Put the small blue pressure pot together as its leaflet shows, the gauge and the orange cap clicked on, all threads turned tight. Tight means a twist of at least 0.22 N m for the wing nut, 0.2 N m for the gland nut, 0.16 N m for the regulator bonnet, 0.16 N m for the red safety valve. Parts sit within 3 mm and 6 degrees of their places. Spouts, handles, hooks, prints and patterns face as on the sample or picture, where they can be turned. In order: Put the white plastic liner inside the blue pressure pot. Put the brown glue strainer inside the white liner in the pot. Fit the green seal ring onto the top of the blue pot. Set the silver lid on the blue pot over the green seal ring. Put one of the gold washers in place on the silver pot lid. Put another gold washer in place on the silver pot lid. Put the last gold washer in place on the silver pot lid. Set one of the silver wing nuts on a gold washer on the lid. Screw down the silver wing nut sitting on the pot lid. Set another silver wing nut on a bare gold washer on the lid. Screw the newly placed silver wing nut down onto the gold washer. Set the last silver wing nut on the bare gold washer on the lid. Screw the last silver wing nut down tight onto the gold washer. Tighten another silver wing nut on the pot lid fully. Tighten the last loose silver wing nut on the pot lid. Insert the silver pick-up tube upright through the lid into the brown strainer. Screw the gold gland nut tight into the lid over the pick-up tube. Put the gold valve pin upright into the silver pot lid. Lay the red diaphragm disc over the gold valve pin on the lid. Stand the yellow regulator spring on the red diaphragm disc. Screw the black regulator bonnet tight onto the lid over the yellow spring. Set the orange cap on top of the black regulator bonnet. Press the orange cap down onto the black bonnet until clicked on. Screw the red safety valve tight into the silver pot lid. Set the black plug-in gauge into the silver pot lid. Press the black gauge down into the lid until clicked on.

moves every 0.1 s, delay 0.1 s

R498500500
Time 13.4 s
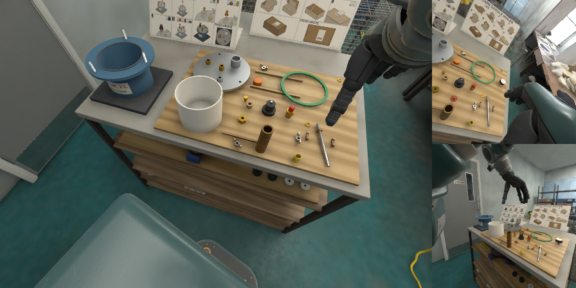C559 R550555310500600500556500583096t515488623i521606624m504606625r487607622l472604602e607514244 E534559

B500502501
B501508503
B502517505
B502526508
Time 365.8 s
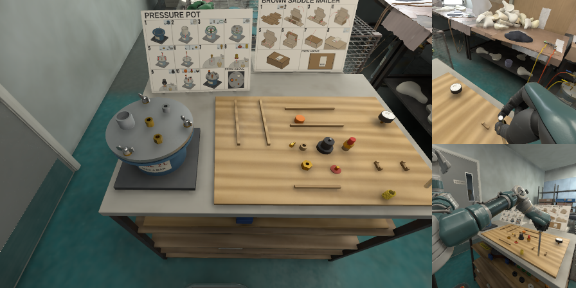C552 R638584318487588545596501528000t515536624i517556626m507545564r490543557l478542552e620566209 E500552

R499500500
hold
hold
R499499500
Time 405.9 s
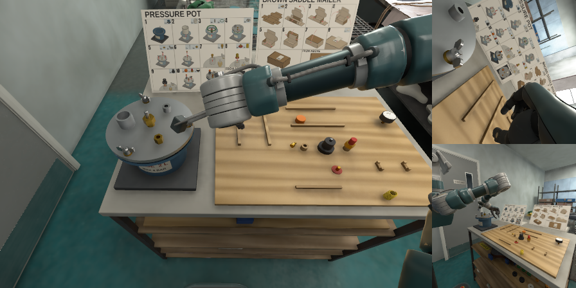C552 R517592346540590519480488597014t515527625i515567625m507544575r490540566l478539560e581520303 E500552

R543519500500484490500e541511473
R543519500500485490500e547525469
R543519500501485490500e549539464
R544519500501485490500e547539457
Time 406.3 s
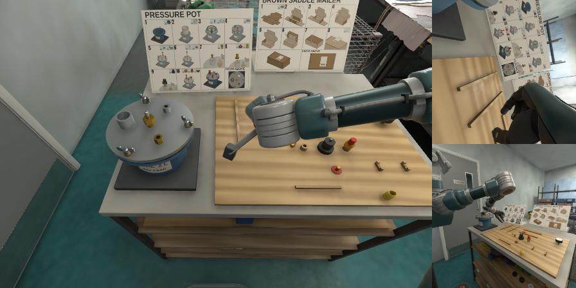C552 R537600347547583530456493590014t515527625i515567625m507544575r490540566l478539560e599528292 E500552

R542521500501485490500e538534456
R537524500501487491500e530531459
R525527500501491494500e518525473
R513528500500495497500e508517488
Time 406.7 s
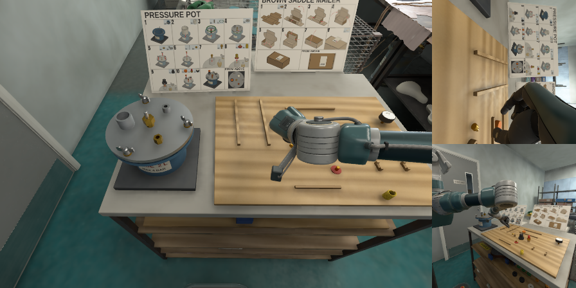C552 R555610348551575542437499578014t515527625i515567625m507544575r490540566l478539560e615543274 E500552

R504523499
R501517499
R499508499
R499502499
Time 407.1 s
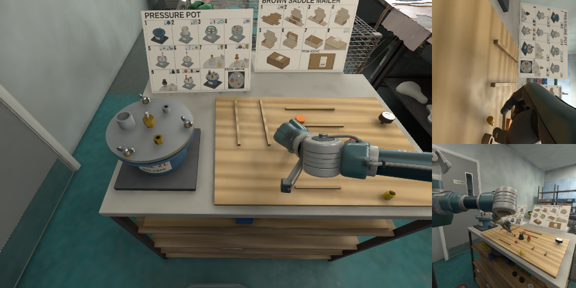C552 R559620348551574544434501575014t515527625i515567625m507544575r490540566l478539560e617549272 E500552

hold
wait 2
R501503501
R502506503
R503509504501500500500
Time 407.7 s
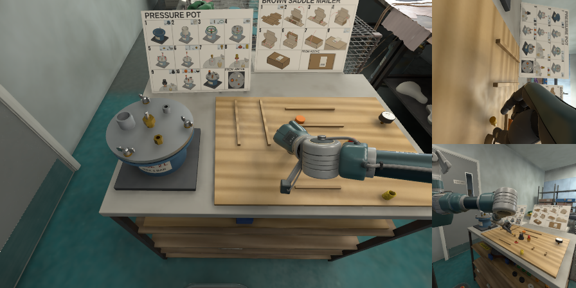C552 R559621349551574544434501575014t515527625i515567625m507544575r490540566l478539560e617549272 E500552

R503509504
R503508504
R502506503
R501503501
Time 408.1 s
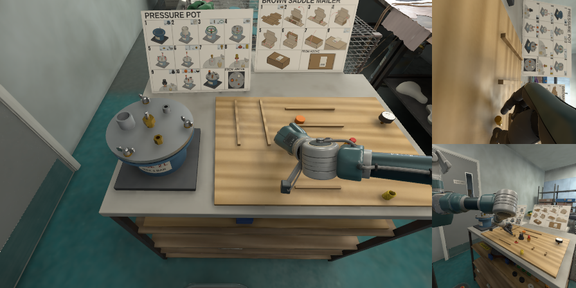C552 R561625351551574544434500575014t515527625i515567625m507544575r490540566l478539560e616551273 E500552

hold
hold
Rt501506500i500496500
hold
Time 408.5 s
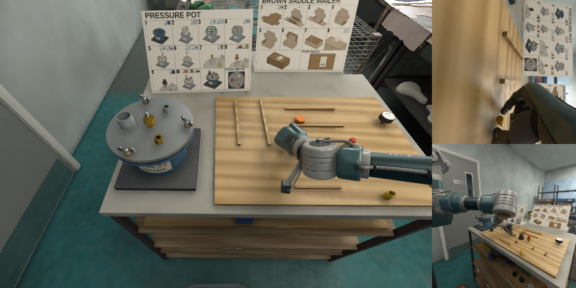C552 R561626351550574544434500575013t514527625i515567625m507544575r490540566l478539560e617551273 E500552

Ri500495500
Rt501507500i501495500
Ri501494500
Rt501506500i501494500
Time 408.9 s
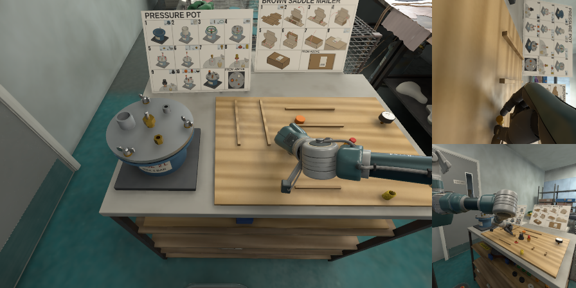C552 R561626351550574545434500575006t514533625i515564626m507544574r490540566l478539560e617551273 E500552

Rt501507499i501493499
Rt500507499i501491499
Rt500504498i501493498
Rt501508497i502489496m500500498r500500498l501500498
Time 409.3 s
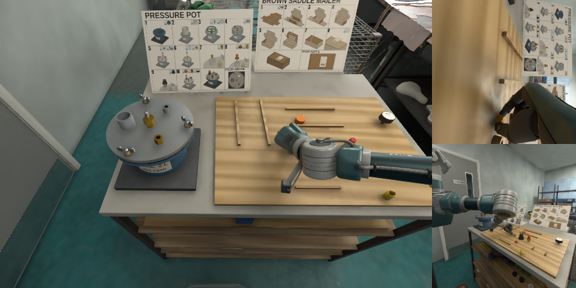C552 R561626352550574545434499575001t514537625i515562627m507544574r490540566l478539560e617551273 E500552

Rt502512496i503485495m500500497r500500497
Rm500500497l501500497
Rm500500497r500500497
Rm500500497r500500497l501500497
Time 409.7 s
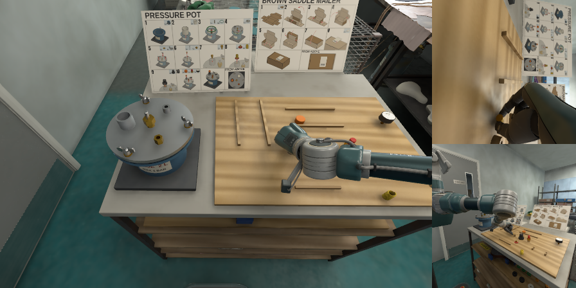C552 R561626352550574545434499575000t515537624i516561626m507544572r490540564l479539557e617551273 E500552

Ri502485495m500500497r500500497
hold
Rm500500497r500501497l500500498
R499497498
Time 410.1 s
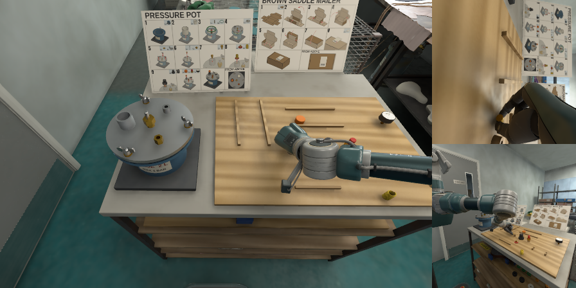C552 R561626352550574545434499575000t515537625i515561626m507544568r490540560l479539554e617551273 E500552

R499490498
R500484499499500501500t501510497i502488496m500500497r500501498l500501498
R501483499497500504500t501507498i501492498l500501499
R502487500495500507500t501506498i501493498m500501499r500502499l500501500
